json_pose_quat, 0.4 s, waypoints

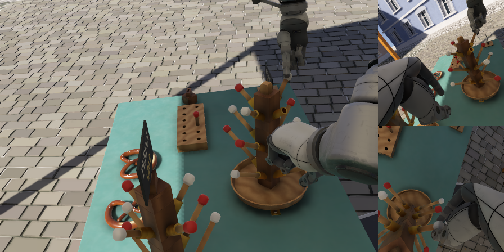R 424 -133 321, 35 62 -70, -43 -56 -71, 6, tips 16 35 134, 17 66 135, 7 48 67, -11 47 61. L 579 206 322, -8 -28 -96, -27 93 -25, 12, tips 15 -31 134, 16 -71 136, 7 -47 80, -11 -44 71. Base. Camera 835 669 772, -15 -83 -54, -96 26 -13
{"right": {"position": [0.424, -0.133, 0.321], "rotation": [0.379, -0.880, 0.276, -0.079], "gripper": 0.006, "thumb": [0.016, 0.035, 0.134], "index": [0.017, 0.066, 0.135], "middle": [0.007, 0.048, 0.067], "ring": [-0.011, 0.047, 0.061]}, "left": {"position": [0.579, 0.206, 0.322], "rotation": [0.058, 0.129, -0.980, 0.137], "gripper": 0.012, "thumb": [0.015, -0.031, 0.134], "index": [0.016, -0.071, 0.136], "middle": [0.007, -0.047, 0.080], "ring": [-0.011, -0.044, 0.071]}, "base": [0.000, 0.000, 0.000]}

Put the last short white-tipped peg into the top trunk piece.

{"right": {"position": [0.434, -0.127, 0.308], "rotation": [0.389, -0.876, 0.272, -0.088], "gripper": 0.000, "thumb": [0.016, 0.039, 0.134], "index": [0.017, 0.061, 0.134], "middle": [0.007, 0.048, 0.068], "ring": [-0.011, 0.046, 0.060]}, "left": {"gripper": 0.013, "index": [0.016, -0.070, 0.136]}, "base": [0.000, 0.001, 0.000]}
